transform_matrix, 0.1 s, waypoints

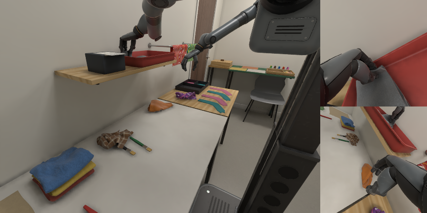R 472 -315 1119, -1 -1 -100, 77 64 -1, 45, tips 17 16 124, 26 77 125, 6 78 124, -15 78 121. L 762 8 1227, 24 6 -97, -95 -21 -25, 0, tips 16 -36 123, 24 -54 125, 6 -52 126, -13 -48 121. Base. Camera 113 689 1317, 46 -77 -43, -85 -52 2
right matrix: -0.638 0.770 -0.009 0.472 0.770 0.638 -0.008 -0.315 -0.001 -0.012 -1.000 1.119; gripper: 0.045; thumb: 0.017 0.016 0.124; index: 0.026 0.077 0.125; middle: 0.006 0.078 0.124; ring: -0.015 0.078 0.121
left matrix: 0.218 -0.945 0.243 0.762 -0.976 -0.210 0.059 0.008 -0.004 -0.250 -0.968 1.227; gripper: 0.000; thumb: 0.016 -0.036 0.123; index: 0.024 -0.054 0.125; middle: 0.006 -0.052 0.126; ring: -0.013 -0.048 0.121
base: 0.000 0.000 0.000

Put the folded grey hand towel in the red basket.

right matrix: -0.644 0.765 -0.008 0.472 0.765 0.644 -0.006 -0.315 0.001 -0.010 -1.000 1.119; gripper: 0.044; index: 0.026 0.078 0.125; middle: 0.006 0.076 0.124; ring: -0.016 0.078 0.121
left matrix: 0.217 -0.947 0.236 0.763 -0.976 -0.210 0.055 0.007 -0.003 -0.243 -0.970 1.226; thumb: 0.023 -0.078 0.100; index: 0.022 -0.028 0.111; middle: 0.006 -0.036 0.117; ring: -0.012 -0.048 0.121
